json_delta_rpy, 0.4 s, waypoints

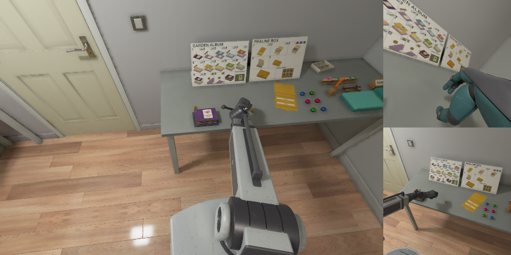R 678 -208 75, 35 -12 -93, 70 -62 34, 39, tips 15 19 122, 23 73 123, 6 73 123, -9 31 78, -18 32 70. Base. Camera 25 162 864, 57 -7 -82, -12 -99 0

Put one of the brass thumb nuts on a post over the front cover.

{"arm": {"position": {"x": 13.1, "y": -63.9, "z": -7.0}, "rotation": {"roll": -0.1, "pitch": 11.3, "yaw": 17.9}, "grip": 0.37, "thumb": {"thumb_x": 0.0, "thumb_y": 3.4, "thumb_z": -0.1}, "index": {"index_x": 0.0, "index_y": -2.0, "index_z": 0.0}, "middle": {"middle_x": 0.0, "middle_y": -2.3, "middle_z": 0.0}, "ring": {"ring_x": 0.1, "ring_y": 0.2, "ring_z": -0.8}, "little": {"little_x": 0.7, "little_y": -0.3, "little_z": 0.2}}, "base": {"forward": 0.1, "left": -0.1, "turn_left": 0.0}}
